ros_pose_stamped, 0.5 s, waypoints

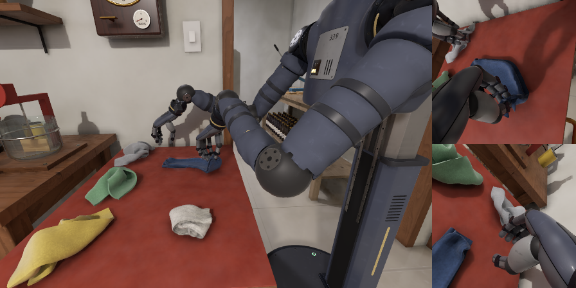R 622 -250 884, 0 -14 -99, 100 0 0, 32, tips 15 24 124, 21 71 125, 4 70 126, -12 71 121, -28 73 110. L 416 -116 865, -9 9 -99, -69 71 13, 0, tips 15 -42 122, 21 -57 125, 4 -57 124, -12 -54 122, -28 -56 109. Base. Camera 417 548 1161, -1 -94 -35, -100 2 -3
right_pose: {position: {x: 0.6222, y: -0.2495, z: 0.8836}, orientation: {x: 0.705, y: 0.705, z: -0.049, w: 0.050}}
right_gripper: {position: 0.0319}
right_thumb: {thumb_x: 0.0149, thumb_y: 0.0235, thumb_z: 0.1244}
right_index: {index_x: 0.0213, index_y: 0.0705, index_z: 0.1255}
right_middle: {middle_x: 0.0042, middle_y: 0.0704, middle_z: 0.1255}
right_ring: {ring_x: -0.0122, ring_y: 0.0708, ring_z: 0.1213}
right_little: {little_x: -0.0275, little_y: 0.0728, little_z: 0.1095}
left_pose: {position: {x: 0.4160, y: -0.1156, z: 0.8650}, orientation: {x: 0.377, y: -0.924, z: -0.060, w: 0.024}}
left_gripper: {position: 0.0004}
left_thumb: {thumb_x: 0.0150, thumb_y: -0.0417, thumb_z: 0.1221}
left_index: {index_x: 0.0207, index_y: -0.0573, index_z: 0.1246}
left_middle: {middle_x: 0.0042, middle_y: -0.0569, middle_z: 0.1238}
left_ring: {ring_x: -0.0123, ring_y: -0.0544, ring_z: 0.1220}
left_little: {little_x: -0.0281, little_y: -0.0564, little_z: 0.1092}
base: {forward: 0.0000, left: 0.0000, turn_left: 0.000}

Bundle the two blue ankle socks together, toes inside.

right_pose: {position: {x: 0.6220, y: -0.2492, z: 0.8837}, orientation: {x: 0.705, y: 0.706, z: -0.049, w: 0.050}}
right_gripper: {position: 0.0322}
right_thumb: {thumb_x: 0.0155, thumb_y: 0.0233, thumb_z: 0.1245}
right_index: {index_x: 0.0212, index_y: 0.0706, index_z: 0.1254}
right_middle: {middle_x: 0.0042, middle_y: 0.0705, middle_z: 0.1255}
right_ring: {ring_x: -0.0121, ring_y: 0.0708, ring_z: 0.1213}
right_little: {little_x: -0.0275, little_y: 0.0729, little_z: 0.1095}
left_pose: {position: {x: 0.4185, y: -0.1174, z: 0.8674}, orientation: {x: 0.381, y: -0.922, z: -0.069, w: 0.027}}
left_gripper: {position: 0.0006}
left_thumb: {thumb_x: 0.0161, thumb_y: -0.0513, thumb_z: 0.1195}
left_index: {index_x: 0.0207, index_y: -0.0515, index_z: 0.1227}
left_middle: {middle_x: 0.0042, middle_y: -0.0550, middle_z: 0.1239}
left_ring: {ring_x: -0.0123, ring_y: -0.0534, ring_z: 0.1220}
left_little: {little_x: -0.0271, little_y: -0.0554, little_z: 0.1092}
